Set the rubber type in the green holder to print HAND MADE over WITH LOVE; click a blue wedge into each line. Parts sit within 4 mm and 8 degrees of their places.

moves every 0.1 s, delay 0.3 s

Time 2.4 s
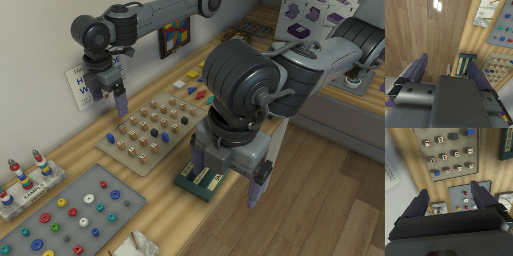C545 R441634405500600500579500439094e507582468 L513604320500600500421500561094e577573377

R514537518 L535517515e517512529
R516541521500499500500 L542521518e522513533
R516540520500499500460 L544523519e525512535
R511530514500499500460 L545523519e527509535
R507518509500499500472 L545523519
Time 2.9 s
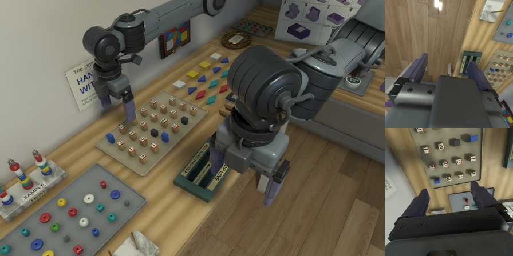C545 R445642409500600500580500440094e512583472 L521607323500600500421500561094e583577385

R503508504 L545523519
L545523519
L542521518
L538519516
L528514512
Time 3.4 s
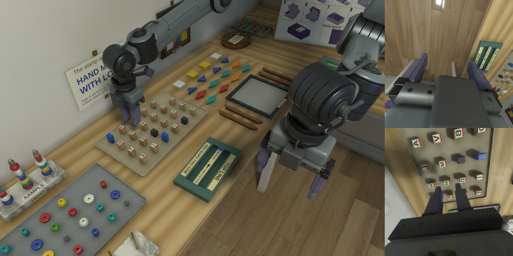C545 R451659417500600500581500441031e517583476 L548621334500600500421500561094e599582404

R500500500 L517509507
L507504503
hold
hold
hold
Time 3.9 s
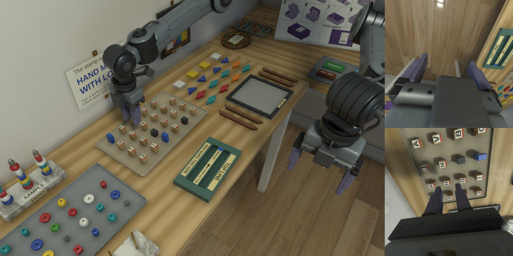C545 R451659417500600500581500441031e517583476 L565630341500600500421500561094e610581417

R498505499
R496511497
R494517496
R494521497
R495522497
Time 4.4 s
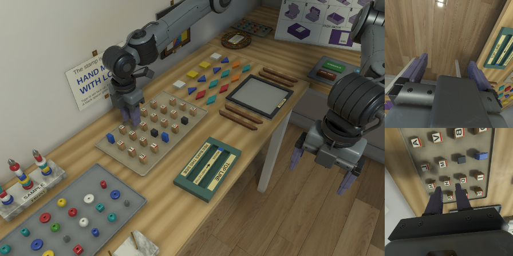C545 R451660417500600500581500441031e516583476 L566630342500600500421500561094e611581417

R496522497
R497519498
R499515500
R500510500
R500506500
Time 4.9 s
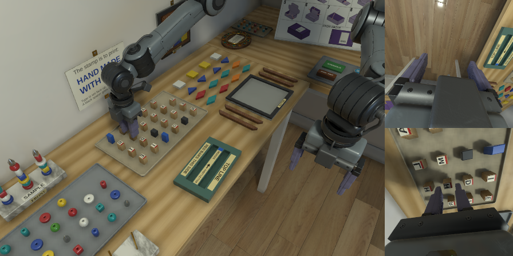C545 R448672415500600500581500441031e511583471 L566630342500600500421500561094e611581417

hold
hold
R500500500500500500482
hold
hold
hold
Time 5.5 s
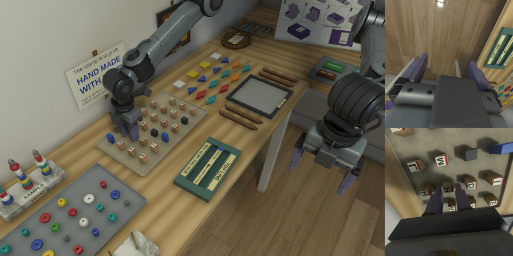C545 R448676415500600500581500441031e509583469 L566630342500600500421500561094e611581417

hold
hold
R501500500500500500492
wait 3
R500496500
R500490500500499500500
R501481499500495500500
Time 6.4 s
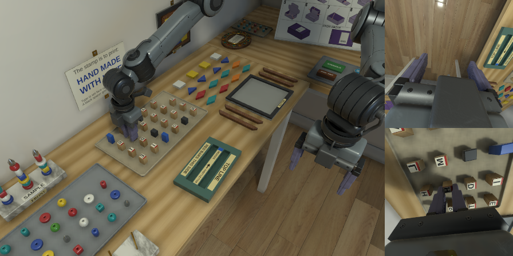C545 R448676415500600500581500441019e509583470 L566630342500600500421500561094e611581417

R505475496500489500500
R515477488500478500500
R527483480500466500500
R533491476500456500500
R533497475500451500500
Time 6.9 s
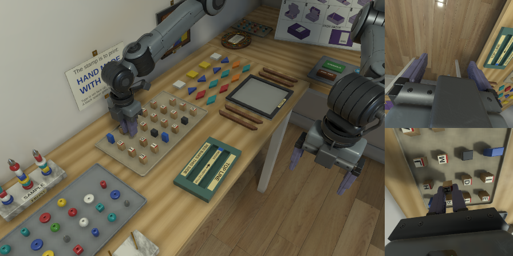C545 R449668414500600500586500448019e511583472 L566630342500600500421500561094e611581417

R534499474500449499500
R534500473500448499500
R534501474500448499500
R534500474499449500500
R534500474499449500500
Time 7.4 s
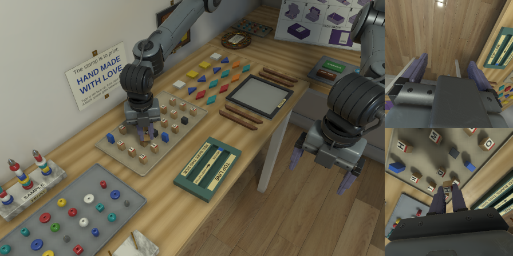C545 R466663401500600500596500528019e508582476 L566630342500600500421500561094e611581417

R535500474500449499500
R534500474501449499500
R534499473500449499500e488495471
R534500474500449499500e490494469
R534501475500450500500
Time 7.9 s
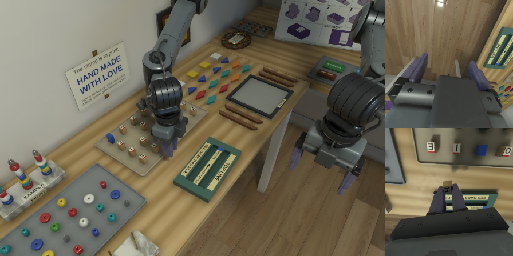C545 R484663387500600500529500596019e498581469 L566630342500600500421500561094e611581417

R530502477500453500500
R524503481500458499500
R516505488500470499500
R508506494500482500500
R503504498500491500500
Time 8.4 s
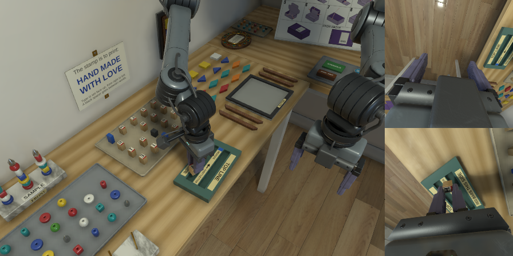C545 R503664373499600500438499579019e491577451 L566630342500600500421500561094e611581417

hold
hold
hold
hold
R500500500
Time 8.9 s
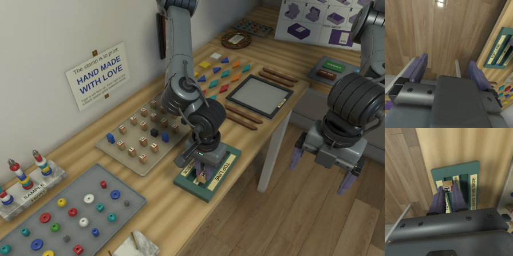C545 R507666369500600500416500554019e490574444 L566630342500600500421500561094e611581417

R501503500
R502509500
R502512500
R501512500
R499511500
R499510500
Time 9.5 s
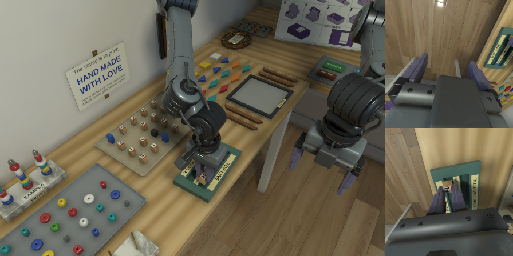C545 R507668369500600501416500554019e490574443 L566630342500600500421500561094e611581417

R500508500
R500506499
R500504499
hold
R500501500
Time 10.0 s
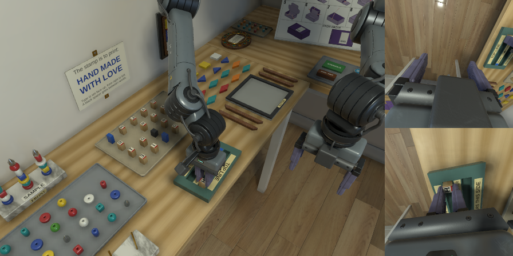C545 R507674370500600500416500554019e491573441 L566630342500600500421500561094e611581417

hold
hold
R500500500
hold
hold
hold
R500500500500500500511
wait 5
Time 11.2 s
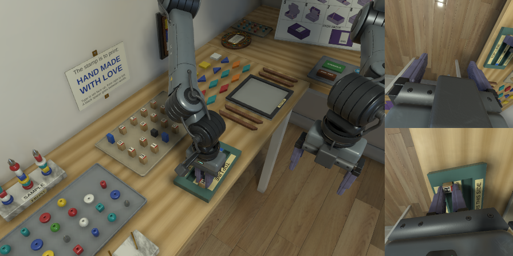C545 R507675369500600500416500554019e491573440 L566630342500600500421500561094e611581417

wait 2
R500495500
R500490502500502500500
R496485509500508500500
R492483519500515499500 L500500500
R485489531500528500500
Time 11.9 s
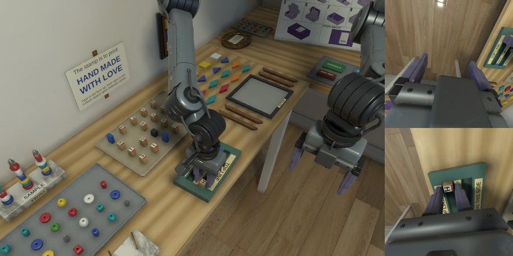C545 R507673369500600500416500555030e491573440 L566630342500600500421500561094e611581417

R482495539500539500500
R481499543500546500500
R480500542500549500500e517509555
R480501542500551500500
R481501543501551500500
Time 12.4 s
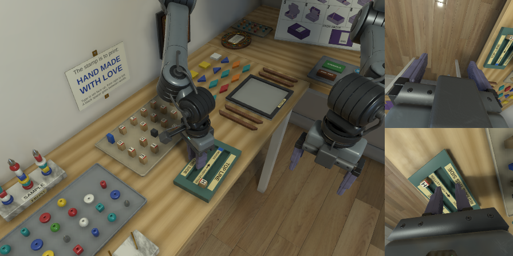C545 R501667384500600500452500588030e490578459 L566630342500600500421500561094e610581417

R480501542501550501500
R480500541500549501500
R481500542500549500500
R481500542500550500500
R481501541500550501500
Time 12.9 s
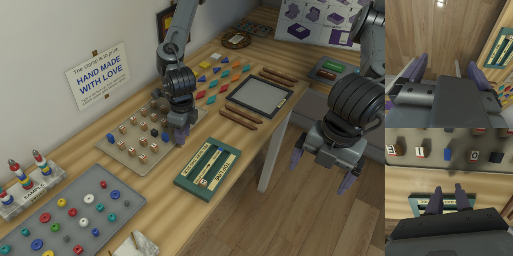C545 R491667405500600500537500593030e501581486 L566630342500600500421500561094e610581417

R480500541500550501500e539493517
R480500541500549500500
R482501540500549500500
R483501537501546500500
R485502532501540500500
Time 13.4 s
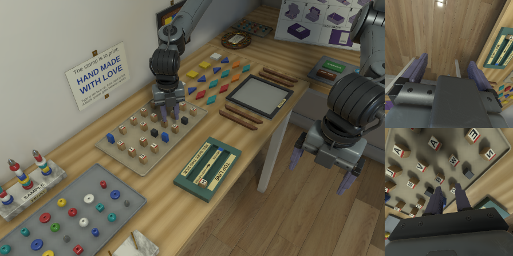C545 R479667431500600500599500514030e520578501 L566630342500600500421500561094e610581417

R489503521500529501500
R494504511500517501500
R498503504500508500500
R499501501
hold
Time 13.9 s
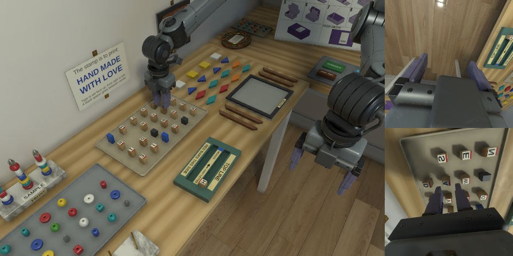C545 R472668447500600500583500445030e537576497 L566630342500600500421500561094e611581417

hold
R500506499
R500512499
R500513499
R500512500
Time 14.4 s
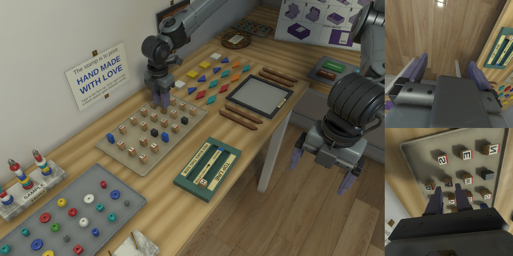C545 R472669448500600500581500441030e538576496 L566630342500600500421500561094e611581417

R500509500
R500506500
hold
hold
R499500500500500500482
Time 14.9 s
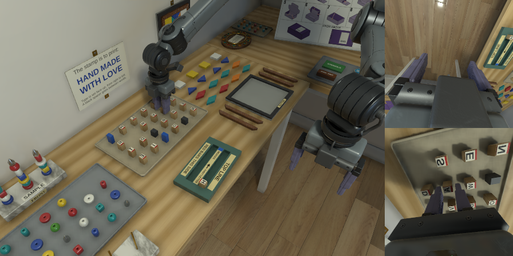C545 R472675448500600500581500441030e535577495 L566630342500600500421500561094e611581417

hold
R500500500
hold
hold
hold
hold
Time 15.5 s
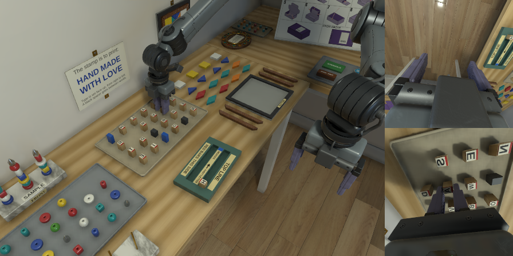C545 R471676448500600500581500441023e535577495 L566630342500600500421500561094e611581417

R500500500500500500492
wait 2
R500494500
R500488499500499500500
R502479496501495500500
R505473490500488500500
R512477478500475500500
R518486466500464500500
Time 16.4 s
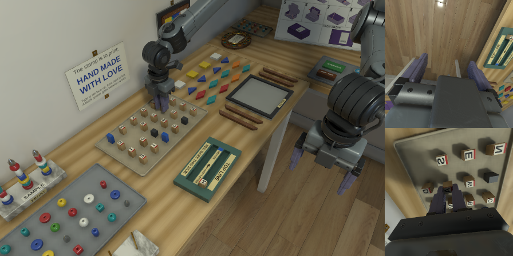C545 R472672448500600500582500443019e536576496 L566630342500600500421500561094e611581417

R520493459500455500500
R521498458500451500500
R522500458500449499500
R522500458500449499500
R522500457499449499500
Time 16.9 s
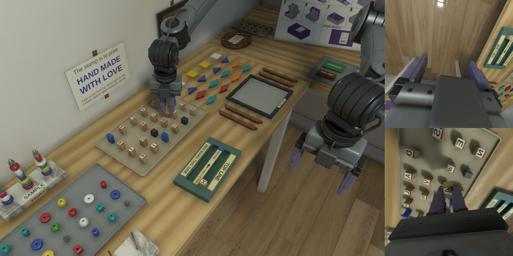C545 R480663432499600500600501501019e527576502 L566630342500600500421500561094e611581417

R521500458499449499500
R521500457500449499500
R522500457500449500500
R522500458500449500500
R521500459500449499500e482500454
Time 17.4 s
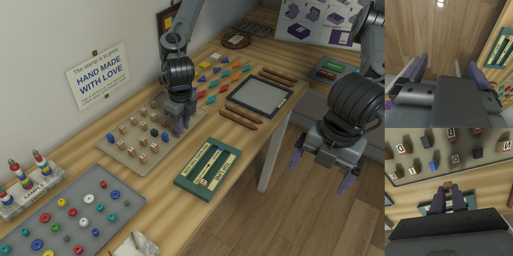C545 R492663409500600500555500583019e507580493 L566630342500600500421500561094e611581417

R521500458500449499500e486497451
R522500458500450499500
R520501462500453500500
R517503468500458500500
R511506479500470499500
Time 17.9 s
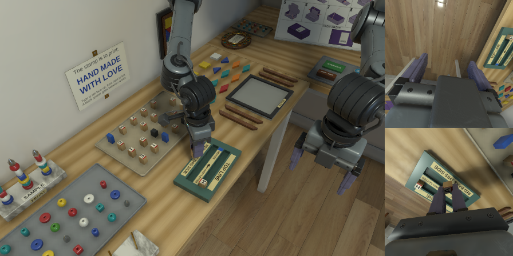C545 R503664386500600500461500592019e495581469 L566630342500600500421500561094e611581417

R505506489500482499500
R502504496499492500500
R501501499499498500500
hold
hold
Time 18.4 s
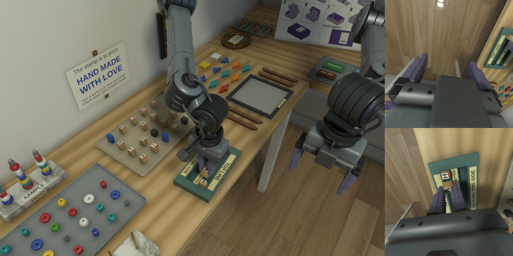C545 R509666373500600500416500555019e489575447 L566630342500600500421500561094e611581417

R500506500
R500512500
R500513499
R500511500
R500510500500499500500
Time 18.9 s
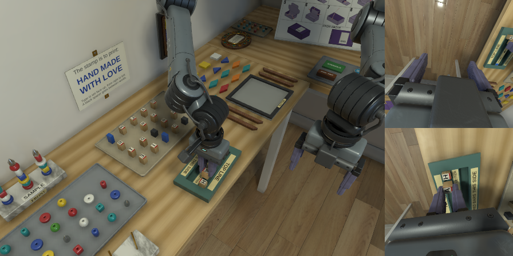C545 R509668373500600500416500555019e489575447 L566630342500600500421500561094e611581417

R499509499
R499508499500500500500
R500506500
R501503500
hold
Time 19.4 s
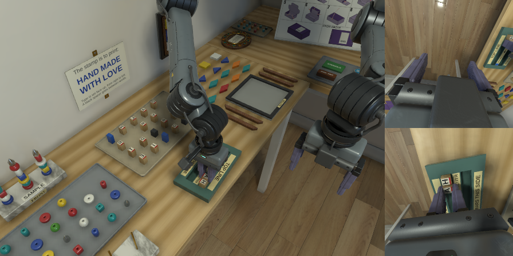C545 R509674373500600500416500554019e490574444 L566630342500600500421500561094e611581417

hold
hold
R500500500500500500511
hold
hold
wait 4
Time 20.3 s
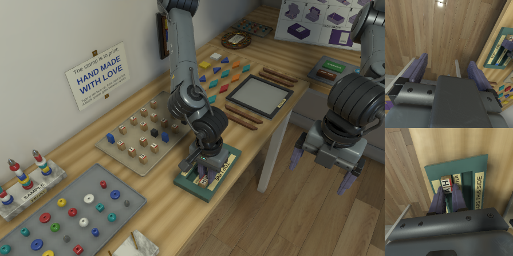C545 R509675373500600500416500554019e490574443 L566630342500600500421500561094e611581417

hold
R500497500
R500492501500501500500
R499486506500506500500
R498482512500513500500
R496486524500524500500e504513538
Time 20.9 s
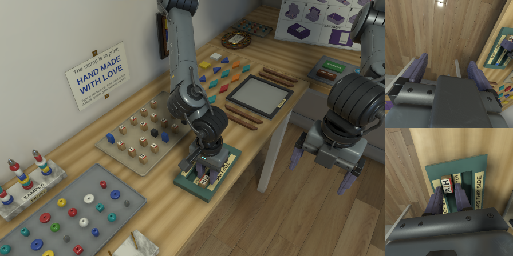C545 R509674373500600500416500554030e490574443 L566630342500600500421500561094e611581417

R495493534500536500500e510515550
R494499541501545500500
R493500541500550500500
R493500540500551500500
R494500541500551500500
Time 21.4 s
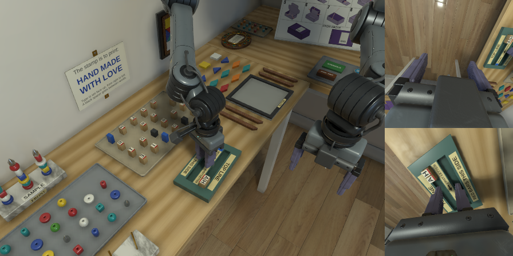C545 R508667385500600500448500585030e491579460 L566630342500600500421500561094e610581417

R494500540500551500500
R494501540500551500500
R494501540501551500500
R494500540500550501500e527490538
R494500540500550501500e530488536
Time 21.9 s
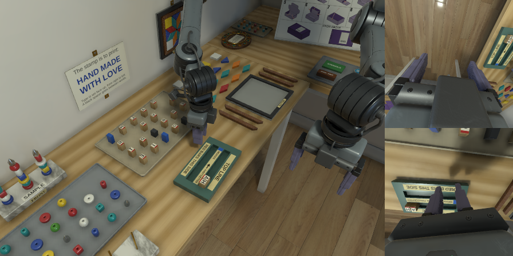C545 R504667407501600499542500591030e502581488 L566630342500600500421500561094e610581417

R494501540500550500500e532487530
R494501539500551500500e536487525
R495500538500550500500e541486518
R495501534501547500500e542487509
R495502527500541501500e538489501
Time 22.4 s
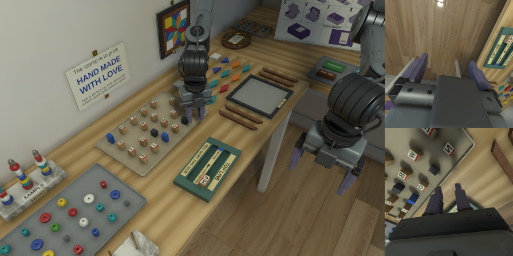C545 R501667429500600500599500516030e518575508 L566630342500600500421500561094e610581417

R497504518500530501500
R499504511500518500500
R499502504500508500500
hold
hold
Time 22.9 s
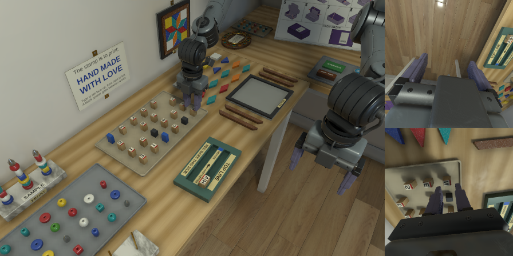C545 R499668444500600500583500445030e539569512 L566630342500600500421500561094e610581417

R500506499501500500500
R500512499
R500514499500501500500
R500513501
R500509501
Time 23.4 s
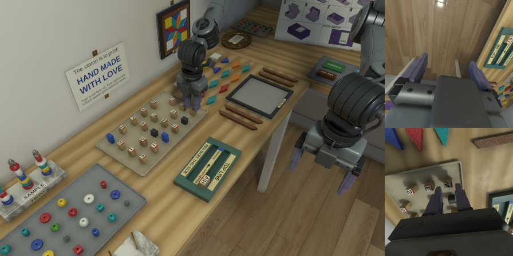C545 R499671445500600501581500441030e541569510 L566630342500600500421500561094e611581417

R500505500
hold
R500501499
R500500499500500501482
hold
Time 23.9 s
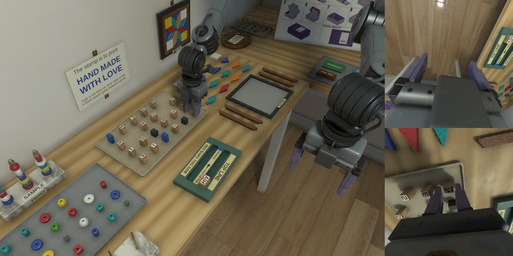C545 R499676445500600500580500441030e540570508 L566630342500600500421500561094e611581417

hold
hold
hold
hold
hold
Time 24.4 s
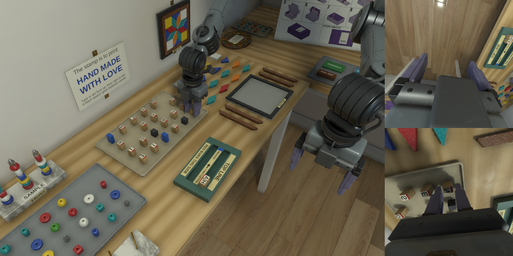C545 R499676445499600500580501440030e540570508 L566630342500600500421500561094e611581417

R500500500500500500492
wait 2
R500496500
R500491500500499500500
R500483499500496499500
R501477496500490499500
R503477484500478500500
R505481471500466500500
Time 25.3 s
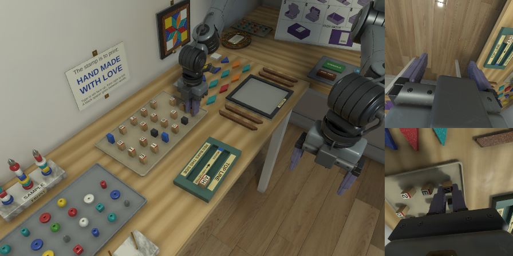C545 R499674445499600500580501441019e540570509 L566630342500600500421500561094e611581417

R506489463500456500500
R508496460500451500500
R508499460500449499500
R508499459500448499500
R509500459500448499500
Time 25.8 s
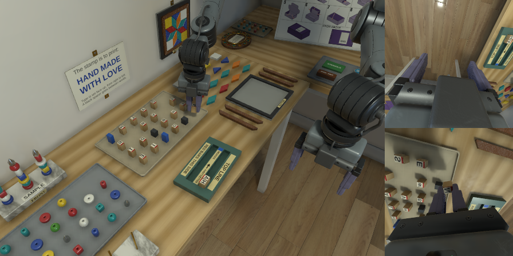C545 R500664436499600500598501478019e526572513 L566630342500600500421500561094e611581417

R508500460500448500500
R508500460499449499500
R508500460500449499500
R509500459500449499500
R508499459500448500500
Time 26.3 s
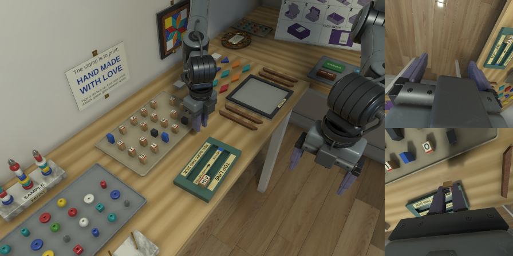C545 R505663411499600500565500576019e507579496 L566630342500600500421500561094e611581417

R508500460500448500500e485499451
R508501461500449499500
R508502466500452499500
R505503472500458500500
R503505483500470500500
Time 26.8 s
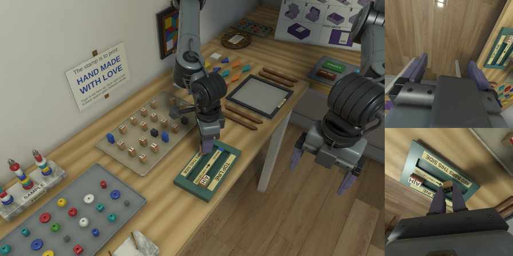C545 R509663389499600500471500596019e497581471 L566630342500600500421500561094e611581417

R502506491500481499500
R501504498500491499500
R500501499
hold
hold
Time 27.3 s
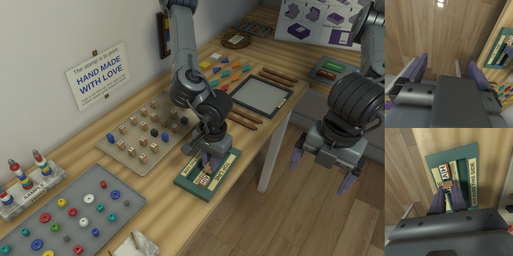C545 R512665377500600500419500558019e490577451 L566630341500600500421500561094e611581417

R500505500
R500511500
R501513500
R500512500
R500511500
